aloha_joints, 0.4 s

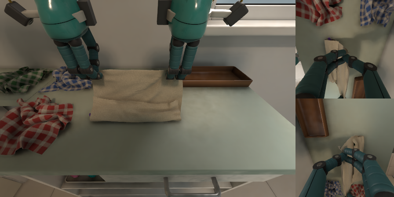R joints 88 44 -79 111 74 -81 -92, 431 -61 921, 22 0 -98, -98 2 -22, 0, tips 0 -3 142, 12 6 145, -12 6 144. L joints 112 53 -112 115 -94 54 84, 433 128 919, 20 0 -98, 98 -1 20, 0, tips 0 4 141, 12 -5 145, -12 -5 145. Torso joints 487. Base. Head 0 42. Camera 192 0 1050, 74 0 -67, 0 -100 0
[1.954, 0.917, -1.963, 2.009, -1.633, 0.947, 1.462, 0.00, 0.000, 0.004, 0.141, 0.012, -0.005, 0.145, -0.012, -0.005, 0.145, 1.539, 0.769, -1.384, 1.942, 1.292, -1.418, -1.603, 0.00, 0.000, -0.003, 0.142, 0.012, 0.006, 0.145, -0.012, 0.006, 0.144, 0.487, 0.000, 0.000, 0.000, -0.002, 0.733]

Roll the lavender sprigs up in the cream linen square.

[1.963, 0.925, -1.958, 2.019, -1.624, 0.955, 1.461, 0.00, 0.000, -0.012, 0.132, 0.012, 0.010, 0.137, -0.012, 0.011, 0.137, 1.544, 0.772, -1.379, 1.947, 1.301, -1.423, -1.601, 0.00, 0.000, 0.014, 0.132, 0.012, -0.010, 0.137, -0.012, -0.009, 0.137, 0.487, 0.000, 0.000, 0.000, -0.002, 0.733]
